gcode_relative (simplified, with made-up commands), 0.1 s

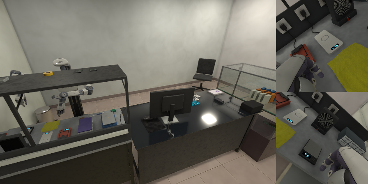R 498 -371 986, 0 0 -100, 100 0 0, 19, tips 15 23 124, 15 71 125, 6 44 74, -10 40 66, -21 39 59. L 647 -24 867, -3 -17 -99, -99 17 1, 25, tips 15 -19 124, 15 -75 125, 6 -44 74, -10 -40 66, -21 -39 59. Base. Camera 2043 465 1710, -85 27 -45, 31 95 -3

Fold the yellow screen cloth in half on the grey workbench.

T1 G91 G1 X0.0 Y0.0 Z0.0 A0.0 B0.0 C0.0 S27.2
T2 G91 G1 X1.2 Y-3.0 Z-1.9 A0.0 B0.0 C0.0 S27.1
